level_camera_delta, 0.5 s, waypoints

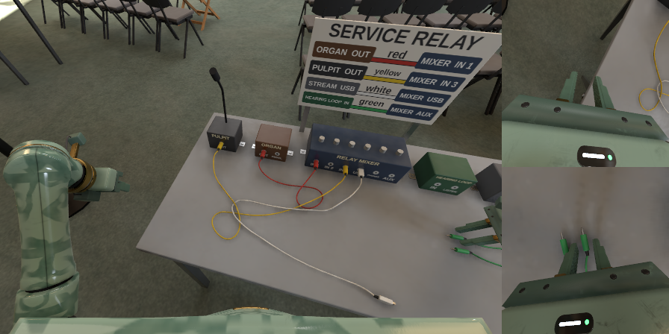R 611 598 214, -40 91 10, 23 0 97, 28. L -352 473 300, 1 92 39, 100 -1 -1, 31. Base. Head 0 52. Camera 619, 0 79 61, 100 0 0

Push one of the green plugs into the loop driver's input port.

R500506499500500500472 L500500500 B500500500 E498499
